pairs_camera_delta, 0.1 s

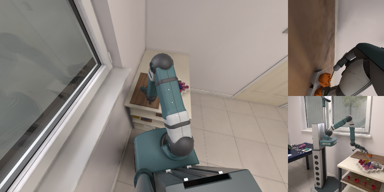R 30 -80 963, 37 -29 88, -89 -37 25, 27, tips 15 17 124, 15 76 125, 6 43 74. Base. Camera 805, 0 -56 -83

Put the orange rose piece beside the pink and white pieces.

position x=-4 y=-4 z=-23 rotation rx=-4.1 ry=-1.0 rz=+1.9 grip=+1 thumb thumb_x=+0 thumb_y=-1 thumb_z=+0 index index_x=+0 index_y=+0 index_z=+0 middle middle_x=+0 middle_y=+0 middle_z=-1 | base forward=+0 left=+0 turn_left=+0.0
